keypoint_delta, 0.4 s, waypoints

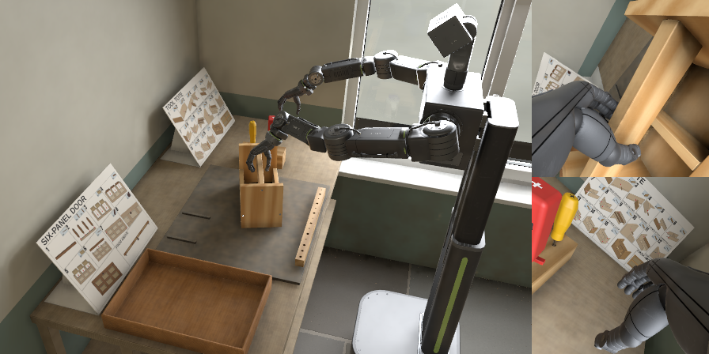R 119 1127 2063, -6 100 -5, -96 -5 27, 62, tips 12 2 104, 18 77 105, 4 77 105, -10 77 102, -23 78 91. L -5 1137 1630, 3 95 -32, 100 -6 -8, 36, tips 13 -15 104, 17 -64 105, 4 -63 105, -10 -65 102, -24 -66 92. Base. Camera 2134, 1 58 81, 100 -2 0

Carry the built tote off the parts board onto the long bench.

R500500500496500501504500499t500500500i500500500m500500500r500500500l499500500 L499464512495501501504501500t500500500i500500500m500500500r500500500l500500500 B500500500
